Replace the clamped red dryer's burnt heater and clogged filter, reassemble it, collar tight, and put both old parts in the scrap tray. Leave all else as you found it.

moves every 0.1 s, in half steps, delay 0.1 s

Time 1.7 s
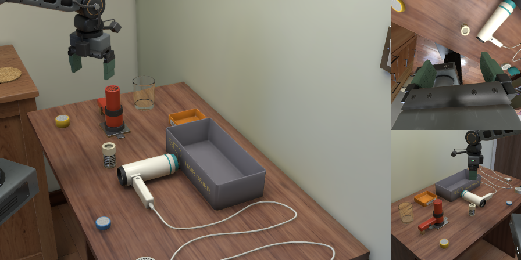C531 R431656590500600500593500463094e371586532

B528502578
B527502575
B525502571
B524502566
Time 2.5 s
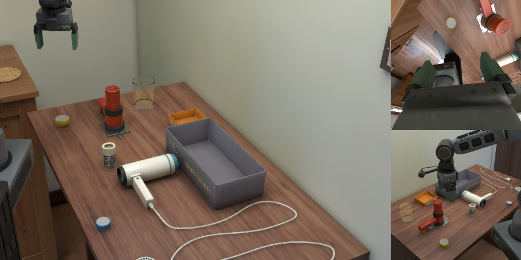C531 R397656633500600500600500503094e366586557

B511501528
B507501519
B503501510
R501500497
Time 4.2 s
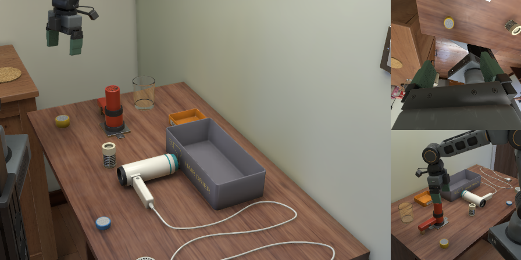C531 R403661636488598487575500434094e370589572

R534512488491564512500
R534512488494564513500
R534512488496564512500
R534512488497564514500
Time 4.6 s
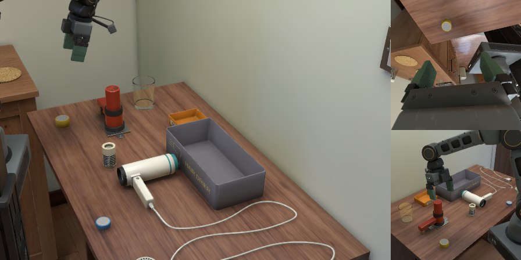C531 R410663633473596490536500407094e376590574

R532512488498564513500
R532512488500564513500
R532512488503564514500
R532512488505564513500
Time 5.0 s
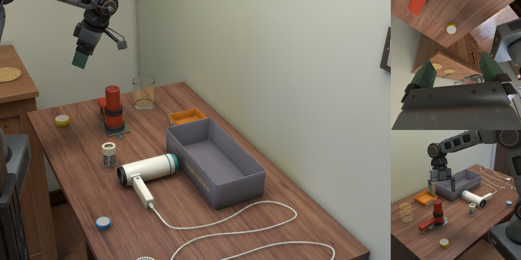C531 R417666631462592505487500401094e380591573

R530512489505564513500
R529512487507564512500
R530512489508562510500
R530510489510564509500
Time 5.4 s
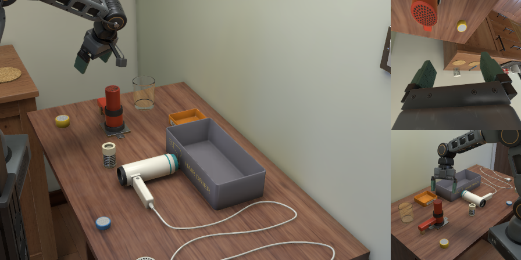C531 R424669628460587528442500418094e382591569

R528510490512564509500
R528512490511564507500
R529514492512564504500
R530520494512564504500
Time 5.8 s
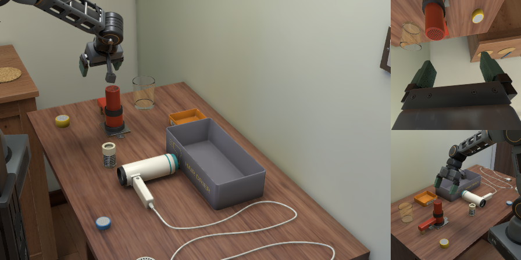C531 R431671626474582551411500455094e380589564

R528536496514560503500
R525554499513554502500
R518566502506538500500
R508568505502520499500
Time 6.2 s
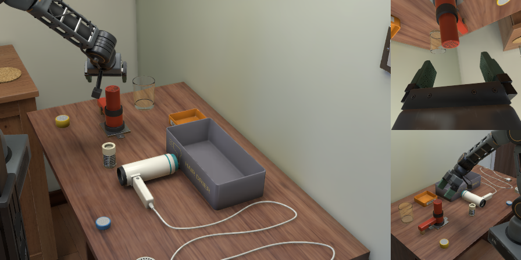C531 R437679625499575566400499499094e379589562

R503560509
R501546508
R498526505
R498508501
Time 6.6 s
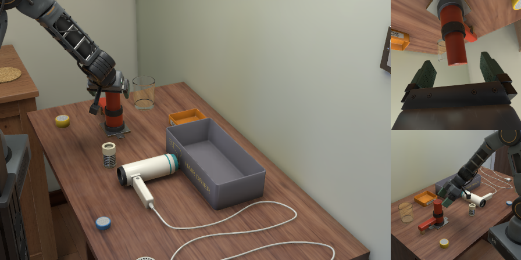C531 R438692627505574567400500508094e387592567

hold
hold
hold
R499512503500500500475
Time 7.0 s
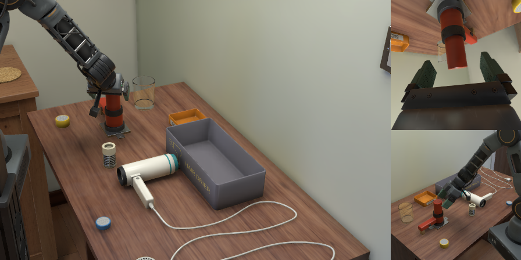C531 R438693627505574567400500507094e387592567

R500526506
R502542510
R500552513
R500554513
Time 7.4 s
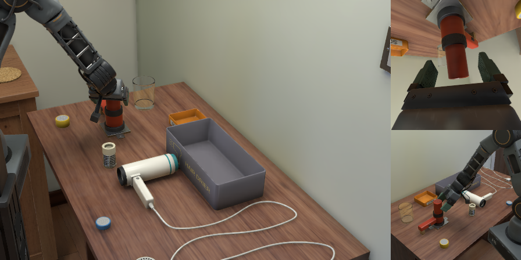C531 R438700629505574567400500507082e391594570

R500548511
R501536508
R500526506
R499514504
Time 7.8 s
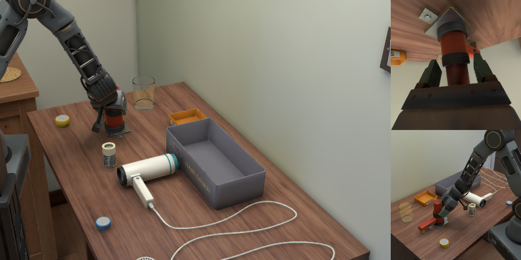C531 R438709631505574567400500507069e398599575

hold
hold
R499500498
hold
R500500500
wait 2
R501500502
R501500504500500500476
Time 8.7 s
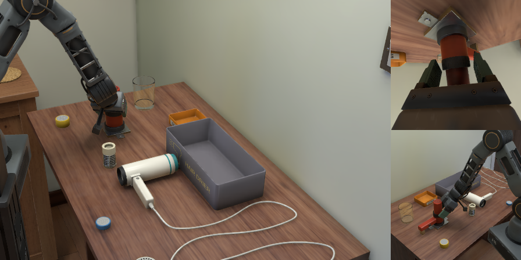C531 R438710631505574567400500507069e399600576

hold
hold
hold
hold
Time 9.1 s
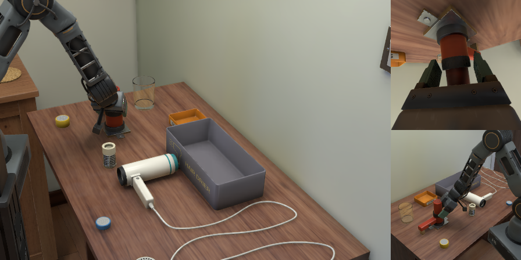C531 R438710632505574567400500507065e399601576

hold
R500500500500498500500
R500500500500484500500
R503500501500466500500
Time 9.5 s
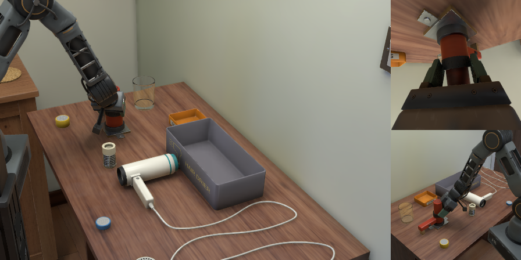C531 R438710632505574567400500508056e399601576

R503498503502442499500
R503498503502422499500
R503498503502412499500
R503498503502410499500
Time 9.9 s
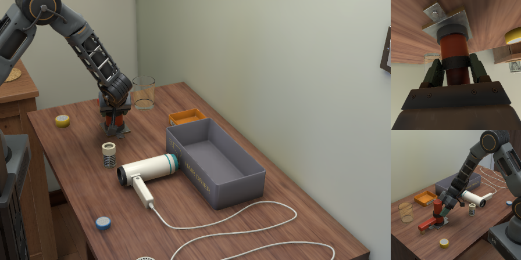C531 R439710632479575563405500469056e405605576

R502498506503412501500
R502500506503412501500
R502500506503412501500
R500500506502414499500
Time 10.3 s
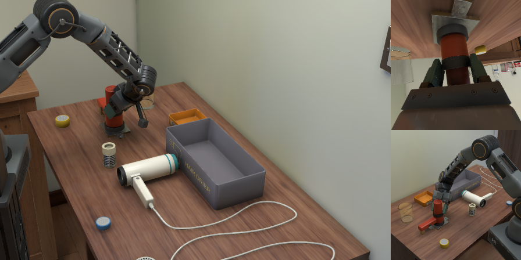C531 R440710632444575536445499416056e414616583

R500500506502414499500
R499500504503412501500
R498500505503412501500
R498500505503412501500
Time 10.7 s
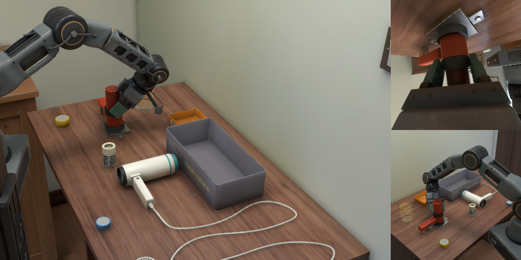C531 R440710633433574494507499400056e416628593

R498500505503412501500
R495500504503412501500
R495500504503412501500
R495500504501412502500
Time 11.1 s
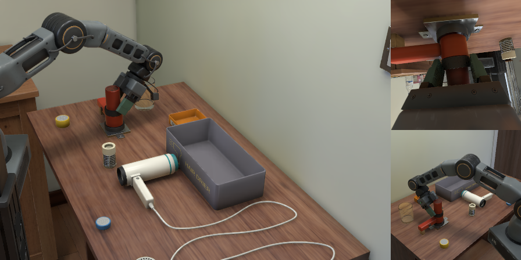C531 R440710634451574455567499426056e411634603

R494500502501412502500
R494500502501412504500
R496500499501412504500
R496500499501410502500
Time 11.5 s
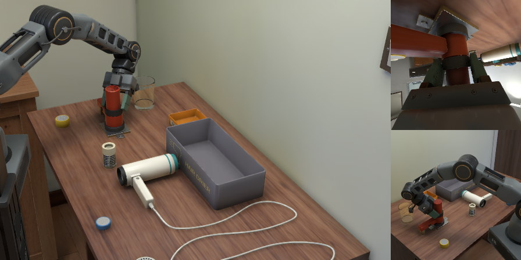C531 R439710634489574434598499482056e402630609

R496500499499412503500
R496500499499414503500
R495500498499412503500
R497500497499412503500
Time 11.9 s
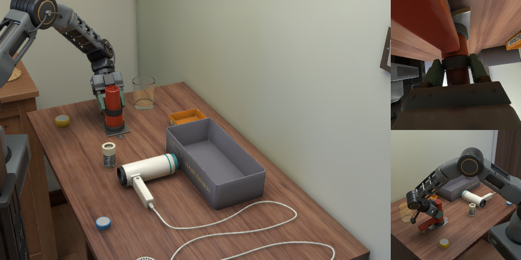C531 R438710634532574441589498546056e391618608

R497500497499414503500
R499500496499414503500
R501498496499414503500
R501498496497418503500
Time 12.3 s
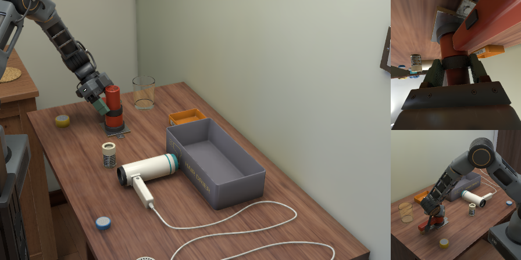C531 R437710634562574474541498591056e384607600

R499500496496436501500
R499500498498458501500
R499500498498478501500
hold
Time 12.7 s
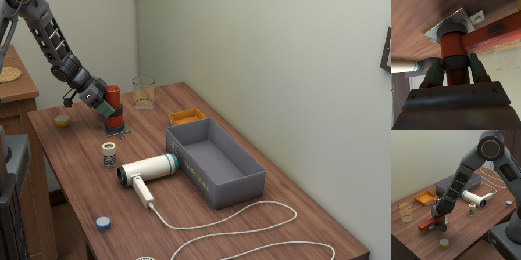C531 R437710633567574506493499600056e382601592

hold
hold
R499500498498502501510
hold
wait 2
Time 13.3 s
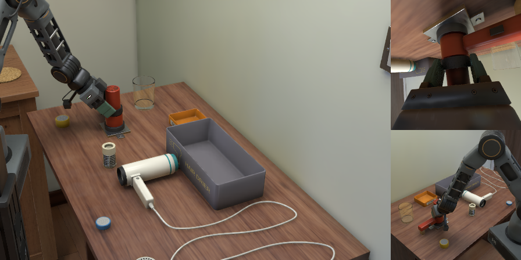C531 R437710633567574508489499599056e382600592

hold
hold
R503500501500510500500
R501500504500526500500
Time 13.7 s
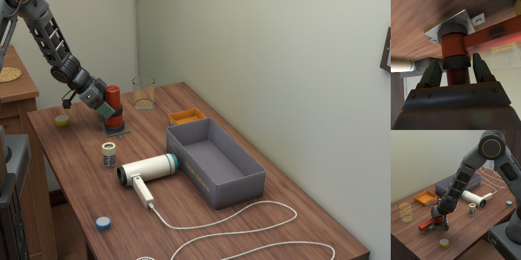C531 R437710633566574507491500600066e382600592

R504500505499550498500
R504500505499578498500
R501500504498596501500
R499500503498602501500
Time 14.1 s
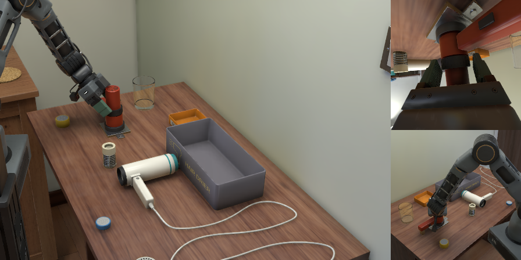C531 R438710634563574477535499594066e383605598

R499502503500602500500
R501502502500602500500
R504500501500602500500
R504500501500602500500
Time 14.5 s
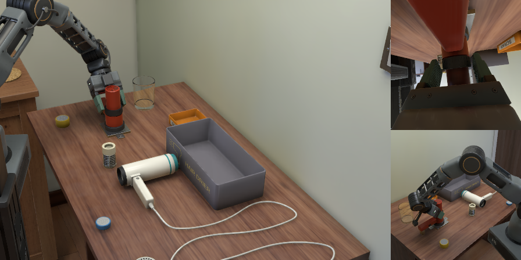C531 R438710634529574440590500543066e390617607

R504500501500602500500
R504500501500602500500
R506500498500600500500
R505500496500600500500
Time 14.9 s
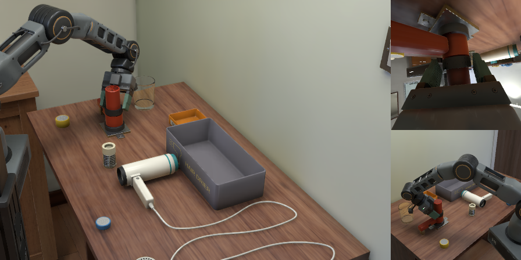C531 R439710634479574437595500468066e402630609

R503500497500600500500
R503500497500600500500
R503500497500602500500
R501500496500602500500
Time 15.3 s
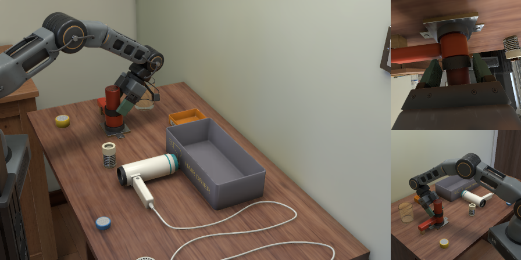C531 R440710634441574468547500412066e413634601

R499498496500602500500
R501498496500602500500
R501498496500600500500
R499498496500600500500
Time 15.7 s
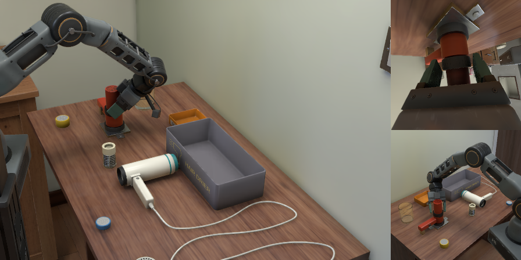C531 R440710633436574518472500404066e416623589

R497498497500600500500
R497500497500600500500
R497500499499600498500
R496500499499600498500
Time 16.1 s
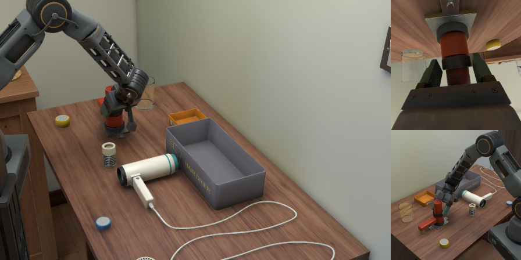C531 R439710632466574558414500450066e410610579

R494500496500586500500
R496502495498564501500
R499502498498538501486
hold
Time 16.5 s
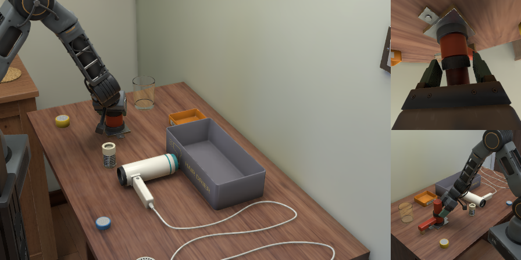C531 R438710631502575567400500504066e400601576

hold
hold
hold
hold
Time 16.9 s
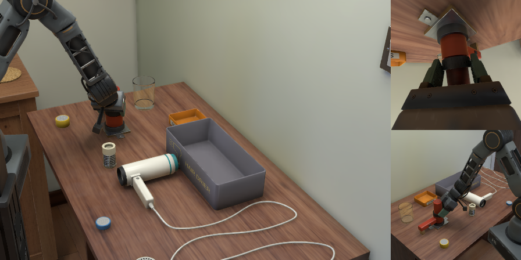C531 R438710631505575566400500507057e399600576

hold
R500500500500500500494
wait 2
R501498502500486500500
R501498504502468499500
R502498506502442499500
R504498505502422499500
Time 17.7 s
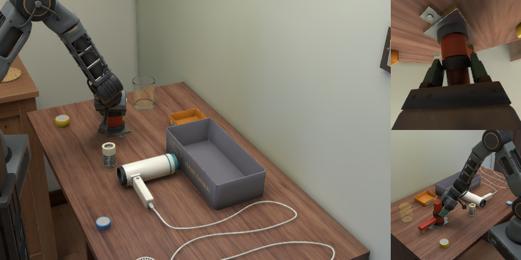C531 R439710631494575566400500491057e401601576

R504498505502414499500
R502498506502412499500
R502498506502414499500
R500498506503414501500
